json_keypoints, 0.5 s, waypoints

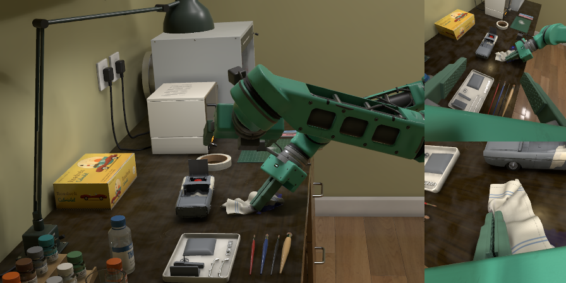R 432 -103 6, 62 36 -69, 50 -87 0, 2. L 422 143 252, 28 -81 -51, -96 -26 -12, 104. Base. Camera 258 1302 606, 17 -94 -29, -98 -16 -7
{"right": {"points": [357.0, -146.1, 89.6, 426.4, -93.4, 6.4, 437.5, -112.8, 6.4]}, "left": {"points": [387.5, 239.9, 313.5, 362.3, 126.5, 244.6, 481.1, 158.8, 259.6]}, "base": [0.0, 0.0, 0.000]}

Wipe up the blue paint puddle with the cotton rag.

{"right": {"points": [347.6, -127.6, 151.6, 413.2, -69.9, 68.4, 426.9, -91.0, 68.3]}}
